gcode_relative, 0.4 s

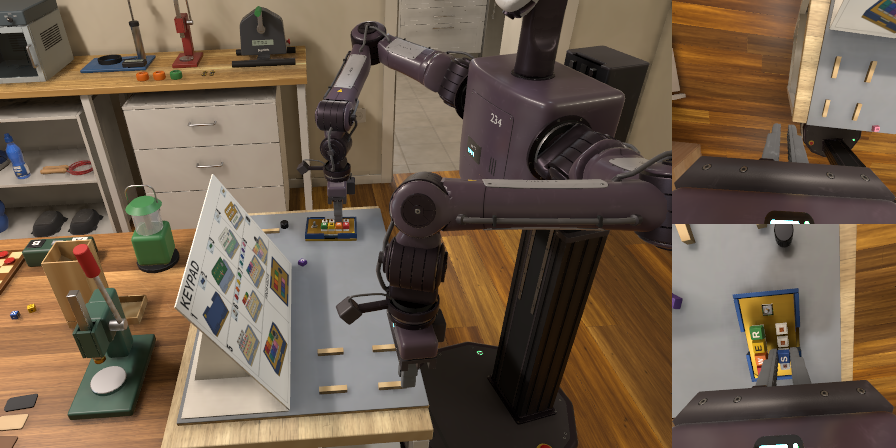R 377 -265 48, 0 0 -100, -29 -96 0, 17. L 449 386 190, 0 0 -100, -18 -98 0, 10. Base. Camera 668 855 800, -20 -81 -56, -96 26 -3

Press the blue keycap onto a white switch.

T1 G91 G1 X0.3 Y-0.5 Z5.9 A0.2 B0.2 C0.0 S31.8
T2 G91 G1 X0.3 Y-0.5 Z0.0 A0.0 B0.0 C0.0 S9.8
